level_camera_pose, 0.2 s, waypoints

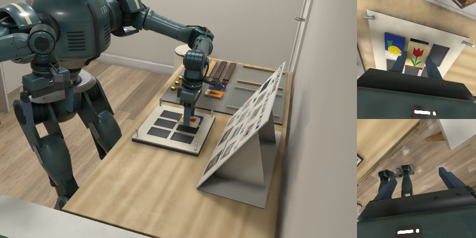R -308 529 888, 0 100 -1, -65 -1 -76, 110. L 81 646 1114, -1 100 1, -29 1 -96, 49. Base. Camera 1504, 4 51 86, 100 -7 0
R423632472500600499435499424110 L520662529499600501471501404049 B500500500

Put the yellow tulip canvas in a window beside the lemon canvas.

L520664528499600500471500404039
